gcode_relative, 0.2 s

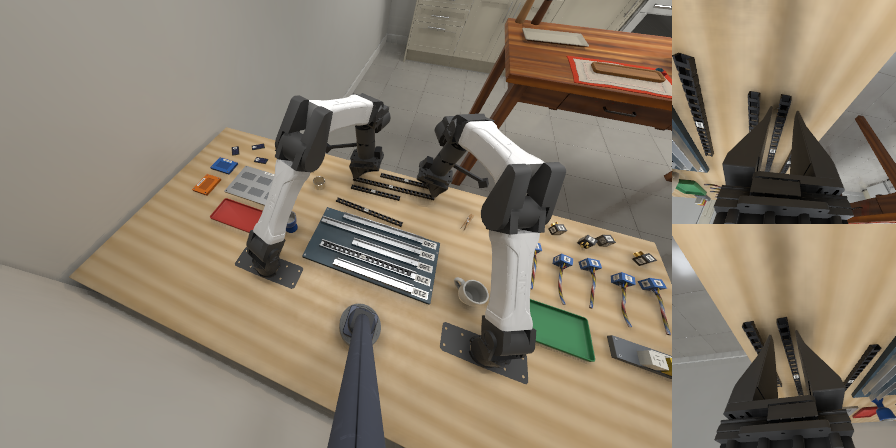R 496 -111 38, 0 17 -99, -100 -6 -1, 30. L 482 173 36, 1 -17 -99, 100 4 0, 30. Camera -96 25 631, 49 19 -85, 36 -93 0

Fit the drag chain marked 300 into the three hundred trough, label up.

T1 G91 G1 X-0.6 Y-0.3 Z-2.7 A-0.1 B0.2 C0.0 S29.7
T2 G91 G1 X-0.2 Y0.1 Z-2.7
